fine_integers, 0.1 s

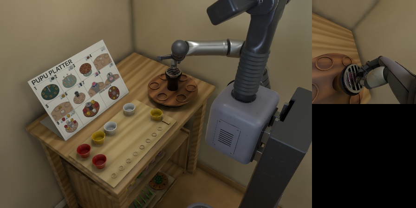R 490 -326 170, 2 -2 -100, 58 -81 2, 8, tips 12 28 104, 19 49 106, 5 47 105, -8 36 47. Base. Camera -109 624 975, 44 -59 -68, -80 -60 0
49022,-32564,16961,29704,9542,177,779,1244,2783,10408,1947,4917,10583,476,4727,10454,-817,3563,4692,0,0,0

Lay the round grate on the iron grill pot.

48914,-32442,16482,29603,9134,396,0,1500,4087,10000,1750,3785,10165,471,4333,10245,-813,3490,4757,-5,1,1
